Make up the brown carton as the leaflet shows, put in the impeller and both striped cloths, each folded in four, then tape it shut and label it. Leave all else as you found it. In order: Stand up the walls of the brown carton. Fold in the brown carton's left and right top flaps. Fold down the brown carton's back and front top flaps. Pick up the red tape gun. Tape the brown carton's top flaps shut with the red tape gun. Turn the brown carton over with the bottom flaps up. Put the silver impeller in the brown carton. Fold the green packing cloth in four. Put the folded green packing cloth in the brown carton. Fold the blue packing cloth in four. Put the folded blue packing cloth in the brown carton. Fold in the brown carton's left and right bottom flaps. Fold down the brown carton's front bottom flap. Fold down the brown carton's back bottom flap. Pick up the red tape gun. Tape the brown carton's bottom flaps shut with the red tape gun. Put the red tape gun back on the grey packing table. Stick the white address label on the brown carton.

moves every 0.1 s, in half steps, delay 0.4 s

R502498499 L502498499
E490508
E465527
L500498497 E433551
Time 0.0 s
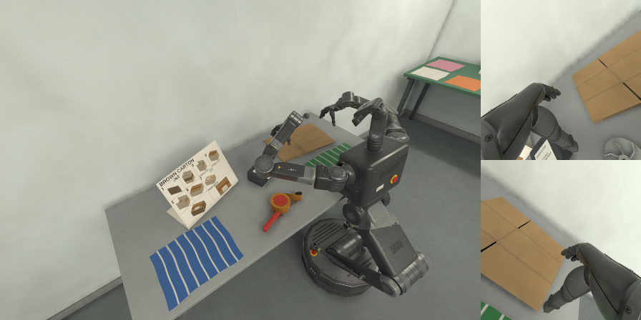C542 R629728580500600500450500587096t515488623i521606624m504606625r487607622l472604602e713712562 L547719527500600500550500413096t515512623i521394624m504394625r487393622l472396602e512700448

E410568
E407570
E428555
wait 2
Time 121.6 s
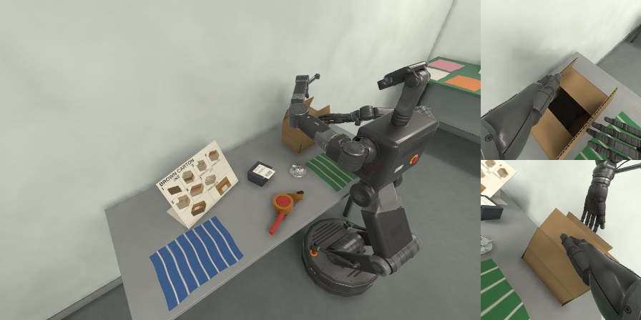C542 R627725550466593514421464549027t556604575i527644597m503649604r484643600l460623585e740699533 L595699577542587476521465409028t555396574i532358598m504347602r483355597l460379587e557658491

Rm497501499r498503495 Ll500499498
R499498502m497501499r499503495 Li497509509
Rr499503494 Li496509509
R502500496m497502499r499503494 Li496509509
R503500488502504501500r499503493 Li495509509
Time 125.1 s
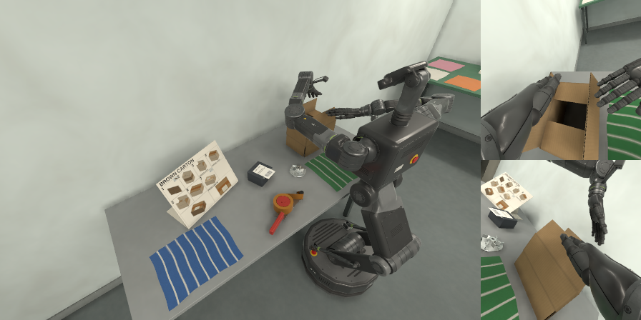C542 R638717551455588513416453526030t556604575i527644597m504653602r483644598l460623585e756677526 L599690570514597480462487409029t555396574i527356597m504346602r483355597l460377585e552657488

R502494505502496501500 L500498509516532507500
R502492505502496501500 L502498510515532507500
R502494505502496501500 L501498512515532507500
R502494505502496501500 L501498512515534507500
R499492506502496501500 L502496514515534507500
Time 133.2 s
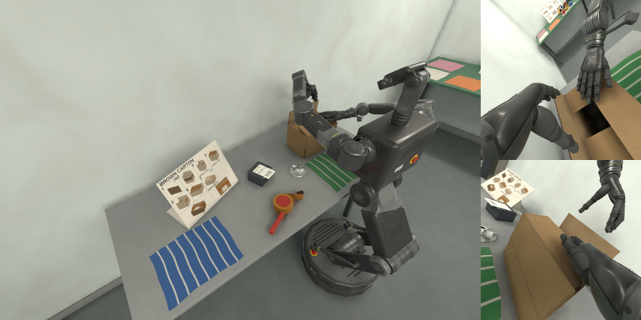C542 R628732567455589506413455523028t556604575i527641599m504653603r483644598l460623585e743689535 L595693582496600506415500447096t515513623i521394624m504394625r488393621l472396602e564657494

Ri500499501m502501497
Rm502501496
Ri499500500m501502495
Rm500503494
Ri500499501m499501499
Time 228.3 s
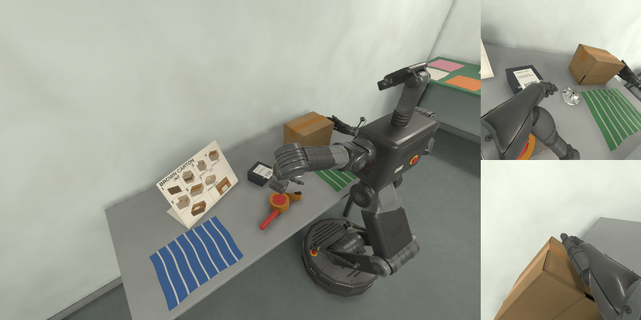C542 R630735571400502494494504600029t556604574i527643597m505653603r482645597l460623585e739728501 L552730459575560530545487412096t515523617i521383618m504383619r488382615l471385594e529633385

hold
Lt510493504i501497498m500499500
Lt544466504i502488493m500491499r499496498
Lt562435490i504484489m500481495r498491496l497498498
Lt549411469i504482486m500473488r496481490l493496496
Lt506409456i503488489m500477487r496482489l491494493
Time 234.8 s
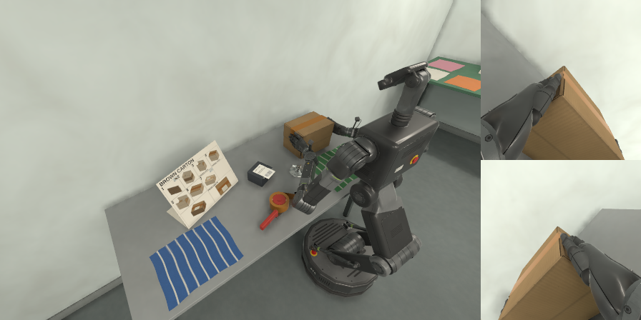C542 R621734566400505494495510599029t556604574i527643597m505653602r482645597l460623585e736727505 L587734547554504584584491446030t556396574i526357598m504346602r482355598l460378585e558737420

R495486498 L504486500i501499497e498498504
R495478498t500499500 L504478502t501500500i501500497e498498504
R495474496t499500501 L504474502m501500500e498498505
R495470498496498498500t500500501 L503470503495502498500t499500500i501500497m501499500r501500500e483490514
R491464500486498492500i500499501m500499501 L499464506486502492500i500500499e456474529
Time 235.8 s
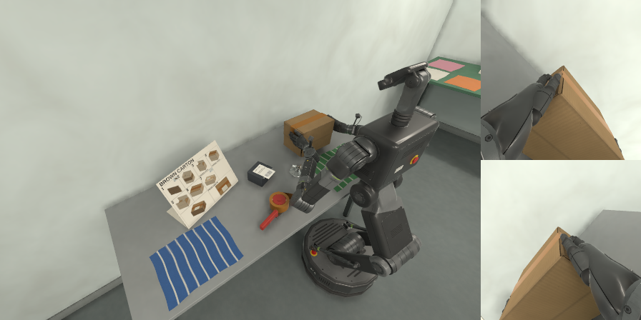C542 R620728566400506494495514599030t555604575i526644596m504654601r482645597l460623585e739722511 L587729547555506583583486446030t554396574i527356594m505345600r482354596l460377585e555735422

R490468508476498485500 L497468512475502487500m500501501r500501502e468460547
R489470510476498485500m500498502 L497470512475502487500t501501500
R489472510473498486500t501500500 L496474514475502487500t501501501i501501501
R487476509473498486500t500500501r500499502 L495474515473502486500
R487476509473498486500 L493476515473502486500m501501501r500501501
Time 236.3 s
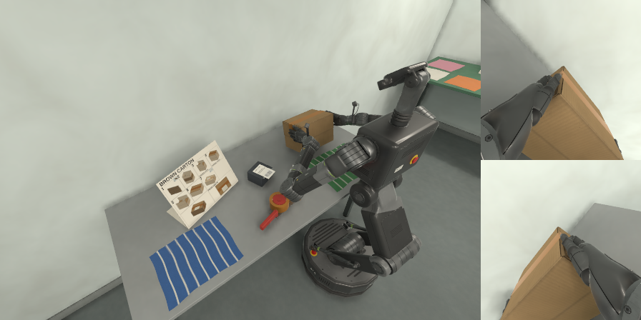C542 R618720569402517492498535594030t555604575i527644596m504654601r483645597l460623585e741706527 L586720550556517581580465452030t556396574i526356596m504346601r482355597l460377585e543726433

R486480511476498485500t501500500 L493480515475502487500
R486482511476498485500t502499500 L493484515476502485500r500501500
R486486511475498487500t500500499r501498502 L493486515476502485500m500501502e491466540
R486486511473498486500t499500500 L493486516473502486500
R485488513473498486500t501500500i501499501m501498502 L493490516473502486500t500500499i501501501r500502501
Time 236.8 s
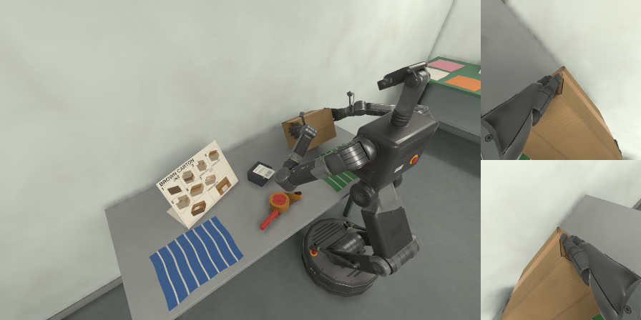C542 R617715572404526487504554584029t555604575i527644596m504653601r482645597l460623585e737696537 L584715553559527576575447461030t556396575i527356596m504346601r483355597l460377585e539717443

R485492513475498487500t500500501r500499500 L493494516474502484500m500503503r500502502
R485496513475498487500m500498503r500499501 L493498516476502485500i501501502m500504504r500503502
R485498513475498487500t499500500r500499501 L493498516476502485500t499499500m500503502r499502502
R483500514473498486500i500499502 L492498518476502485500t502500500m500501500
R483506514473498486500 L492504518476502485500t499500500
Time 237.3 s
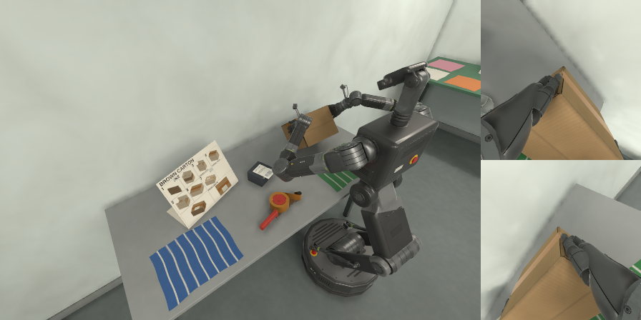C542 R614713576408535481511569571029t556604574i527643597m505653602r483645598l460623585e729692543 L582713557563535570568431474030t556396575i527357597m505346602r483355597l460377585e537710452

R482508516475500487500m500499502 L491508520474502484500t500500501i500502502m500502502r500500501
R485510515475500487500t499500500i499500500 L491510520474500484500m500500501
R484512517474500489500i499500500m500499501 L493510521476500485500i500501502r500501502
R485514515473498488500t502500500 L494514519476500485500i499500500m500502502
R482518516473498486500e442486516 L492518518476502485500m500502502r500501501
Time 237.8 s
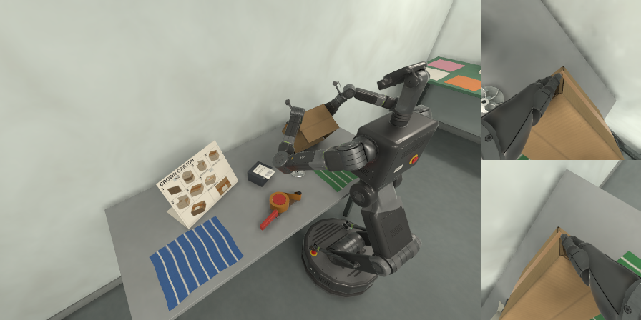C542 R612714580413541472521581555030t555604574i527644597m505654602r483645597l460623585e719691548 L579714561568541562558419489029t556396574i527356597m504347601r482356597l460377585e539705460

R482520516473498486500t501500500 L491520520476502485500
R482524516475500487500 L491522520476502485500
R483526514475500487500m500498502 L491524520474500484500r500501502e523468541
R485528515475500487500t499500501 L491526520474500484500e524460544
R484530517473500486500 L491528520476500485500r500501502
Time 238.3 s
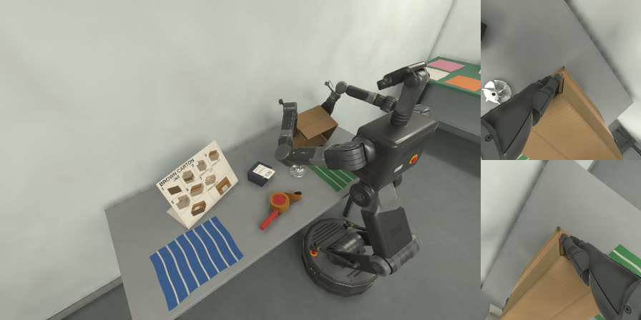C542 R609718585418544463531588537030t556604574i527644596m504654601r482645597l460623585e707689552 L577719566573544552548412508030t556396575i527356597m504347602r482355598l460377585e542701469

R484526510478500490500i500499500m500498502r500498502 L493526515481500489500r500500501
R490520502t501500500 L498520505490500493500i501500500r500502502
R494514495 L502514501m499502502r500505505
R496512494t499500500i500498502r500498502 L505512498i500501501r500501500
R496508494t497501500m500497503r500498503 L505508498
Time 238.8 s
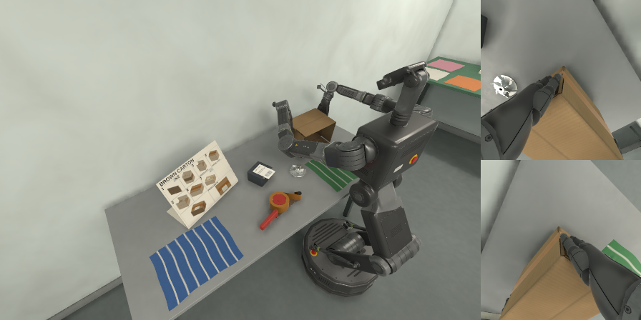C542 R607725590424545454542589518030t556604574i526644596m504654602r482645597l460623585e692686554 L574726571579545543537411526030t555396575i527356596m505346601r482355597l460377585e548694479

Rt496501501 Lm500501502r500499498
Rt498500500i500497503
R494498495m500497504
Rt502499500i500497503r500499501 Lm500500501r500500498
Rt503499500 Lm500502501r500500498
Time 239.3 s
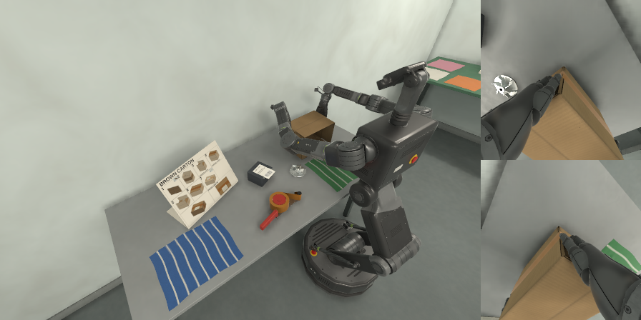C542 R606730591425545451544589514030t556604574i526644596m504654601r482645597l460623585e687687554 L573730572580545540535411530029t555396575i527357597m504347602r482356599l460377585e551693481

R494500493t503499500m500498503 L504498500m500503503r500500497
R496502494i500498503 L503502499t500500499m500501500
R503502499t502500500 L496502494r500502499
R511500505t502500500m500494505 L488500488m500500499r500500499
R518498508t499501500i500499501m500494506 L481500485r500501502
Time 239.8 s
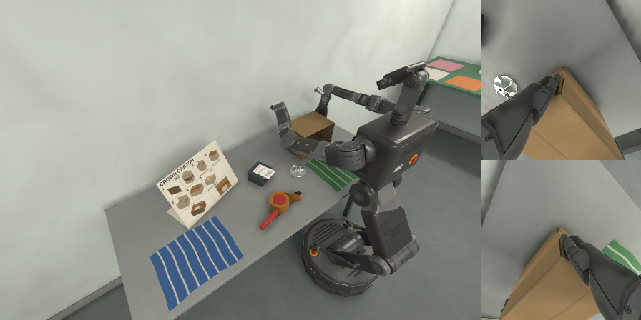C542 R606730591425545452544588514029t555604574i527642597m504653602r482645598l460623585e687687553 L573731572580545540535411531029t555396575i527357597m504347603r482356599l460377585e551693481

R521498507501500503500i500501499m500500499r500501499 L479498484503500499500t500500501m500498496r500500502
R521496498512500508500i500502498m500504495 L487496479512500508500
R518494484525500513500i500502498m500505495 L500494476524500515500
R520494476533500519500m500503497 L510494472533500519500r500499499
R517494472535500520500t501500500 L513494471536500518500
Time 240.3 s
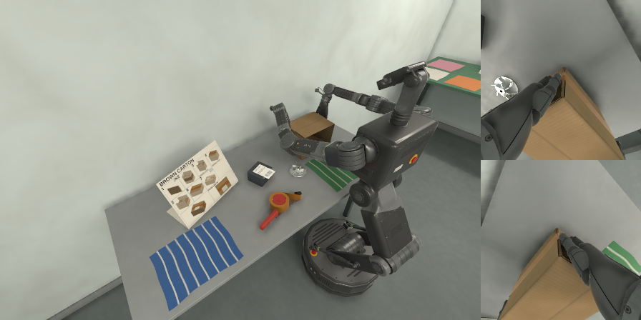C542 R608731592425545451544589514026t558603574i527641599m505648607r482644599l460623585e688687553 L571731571580545540535411530028t555396574i527357597m504350606r482356597l460377585e550694480

R517496472535500520500 L513496471536500518500
R516498474533500519500 L510500472536500518500
R517502477533500519500t499500500 L510502472536500518500
R515502476535500520500t498501500e569510474 L510504472533500519500e481528441
R516504474534500522500e565508472 L512504473533500519500e484524442
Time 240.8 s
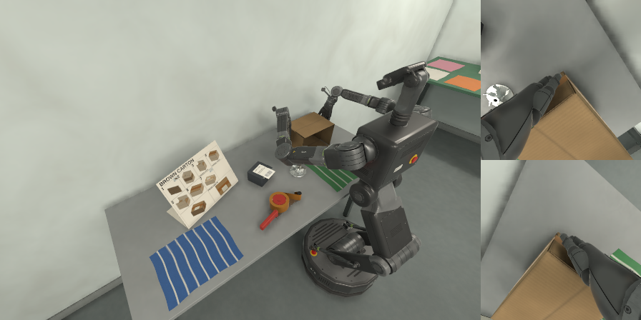C542 R612731589420544460534589531030t556604574i527643597m505653602r482645598l460623585e705692551 L571731566575545549545412513028t555396575i527357597m504350606r482356598l460377585e542702468

R516506474532500521500t499500500 L511506474534500517500
R514506478533500519500 L511508474536500518500
R514508478535502520500 L510510474535500520500
R512512477535502520500 L511512476535500520500
R511516476535500520500 L511514481536500518500
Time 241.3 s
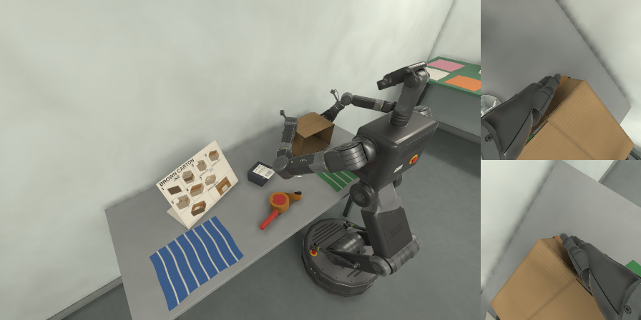C542 R616731584413540472519580556029t556604574i527643597m505653602r482645598l460623585e722695545 L573731560567541561559420489028t555396575i527357597m504350606r482356598l460377585e537710453

R507518479535500520500t499501500 L513518482536500518500
R506520481536500523500 L512520483537500519500
R505520480536500523500 L512522483537500519500e533544451
R505522480537500521500 L511524485537498519500e541546453
R503522484535500520500t501500500 L510522487537498521500
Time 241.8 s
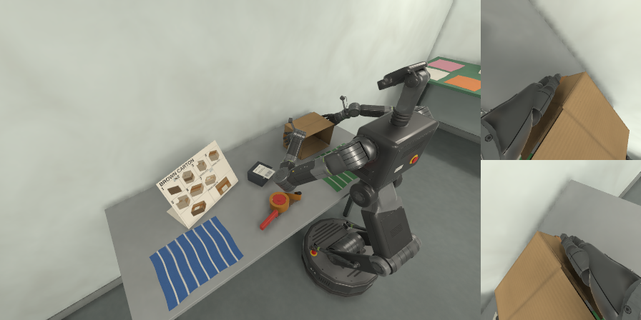C542 R619734580407532483507563577030t556603574i527643597m505653602r482645598l460623585e734699537 L576734555562532572571437467028t555396575i527357597m504350606r482356598l460377585e538718440

R502526486535500520500 L509524489537498521500
R501526487536500523500t499500500 L509524491537500521500
R501526487533502519500t497501500 L508526493534500517500
R496518489523502512500t496501500 L510518498521500512500
R491508491t499500500 L512510503509498504500
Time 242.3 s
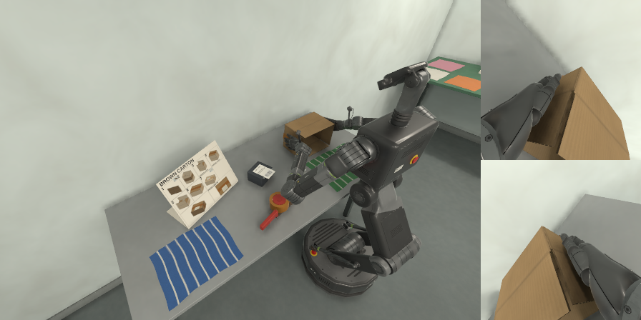C542 R620738576402519490498538593029t556604574i527643597m505653602r482645598l460623585e737712525 L579739552557519580579463452028t555396575i527357597m504350606r482356598l460377585e547729428

R484500493t502499500 L512500508
R484500493 L512500508
R483498490 L512498508
R484498491 L514498508
Rt499500500 Lm500497496
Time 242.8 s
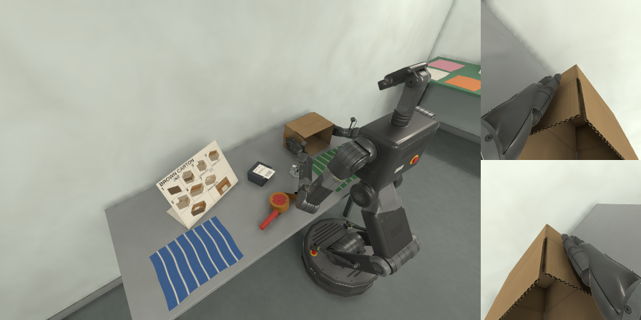C542 R620743573401508493494515599029t553605574i527643597m505653602r482645598l460623585e733727510 L581743551556508583583485446028t555396575i527357597m504350606r482356598l460377585e563739422

R494498495 Lm500499497r500500501
Rt499500501 Lm500499498
Ri500499501 Lm500499498r500501501
Rr500500499 Lm500500498r500500499
R495494498m500499501r500499500 L504494500t500500499m500503502r500500499l501500500
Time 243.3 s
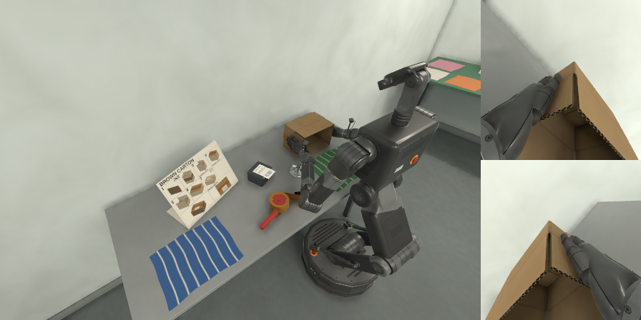C542 R617743572400508494495516599030t555604574i527644596m505654601r482645597l460623585e730729508 L584744553555508583583484447029t555396575i527357597m504347603r482355597l460377585e566741423

R495486498t500499501i500498502 L504486500i500500499m500500497r500501501
R495478496m500498502 L504476500
R495476496 L504472502t501500500
R495472498495498498500t500500501 L501470503496502498500t502501500i500501501m500500497e461482513
R494468499485498493500r500501500 L500468504488502492500m500501502l500500501
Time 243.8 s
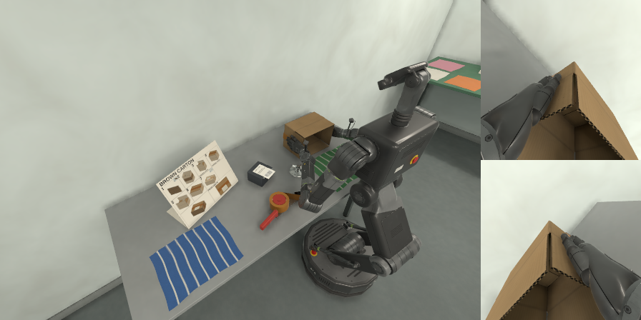C542 R617743572400508494496516599029t555604574i527644596m504654601r482645597l460623585e730730508 L584743553554508584583484447029t555396575i527357597m504347603r482355596l460377585e566741423

R493466501479498488500i500498502e521444564 L499466506480502487500t500500501m500500502
R493466501476498485500t501499501 L499466506476502485500t502501501i500501502m500501503r501502502
R492468503474498484500i501498503 L499466506473504486500m500502503r501502503l499501501
R493470501473498486500 L499468506473504486500t499500500m500501502
R492472503473498486500 L499470506473504486500i501500501
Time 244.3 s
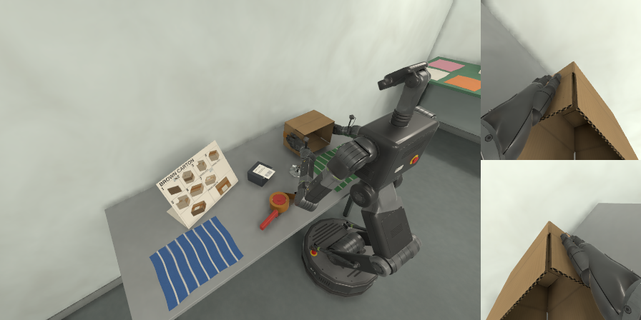C542 R616737572401509494496520598029t555604575i526643596m504653602r482645597l460623585e732726512 L584738553554510583583481448030t556396574i527356596m504347599r482354596l460376584e560738425

R492472503474496484500t501500500 L501470507476502485500m500501502
R492474503474496484500i500498502 L499472506476502485500t499499500i501500500l500501500
R494476504476496485500 L500476509476502485500i500501500m501500501l500500499e471462540
R492480503473498486500t502499500m499498502 L498478510474504484500t500499500e472460542
R491480505473498486500t501499500m499498503 L498478510474504484500t501500500
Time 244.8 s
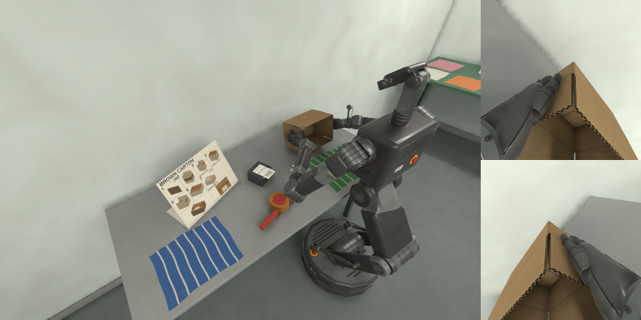C542 R616731573402519491500540591030t556604575i527644597m505654601r482646597l460623585e735713526 L583732555556520580579460454030t555396574i527356597m504347601r482355597l460377586e548729434

R489484504473498486500r500500499 L498480510476504485500t498499500i500499498l501499498
R489484506475496487500t500500501 L498482510476502485500t495498500r501501501l501499497
R489486506473496486500t502499501r500499501 L497486512476502485500t496499500i500499497l501499497
R489488506473498486500t500500501i499498503 L497486512476502485500t499500500i500499497l500498496
R489490506473498486500t499500500 L497488512476502485500t502501500i500499497l500498495
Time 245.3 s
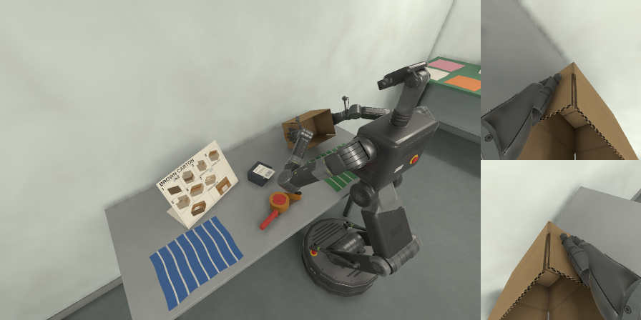C542 R615727575405529486506559581030t556604574i527644596m504654601r482646597l460623585e733703536 L582727556560530575573442465029t556396574i527357598m505346602r482355598l460378587e542721443

R488494508473498486500 L497490512474502484500t503501500i500499497m499500500l500497494
R490494508473498486500t499500500 L497494512474502484500i500500497m499504503
R490496508475498487500i500498502m500498502e461484524 L496496514476502485500t502501500i500500499m499504503l500501502
R490498508475498487500t499501500 L494498513476502485500t502501500i500501502m500501501l500502503
R487502509473498486500i501499501 L494500513477502483500i500502503m500500499l500502503
